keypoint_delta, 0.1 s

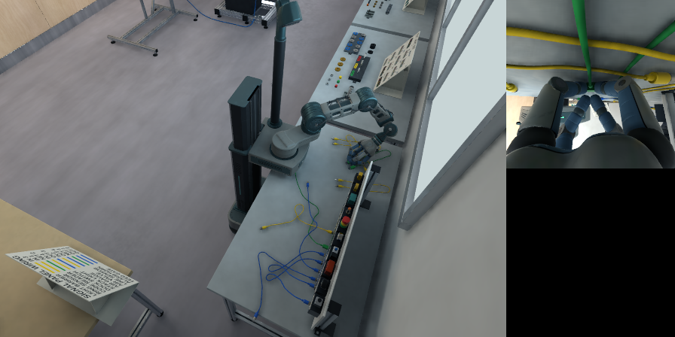R 543 1359 1057, -72 64 -27, -18 -54 -82, 11, tips 0 -20 157, 21 0 156, 0 10 153, -12 0 153. Base. Camera 1385, -1 81 59, 100 1 0

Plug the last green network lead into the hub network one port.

R500489502500496488505508506t500507497i490500496m500499499r503500499 B500500500
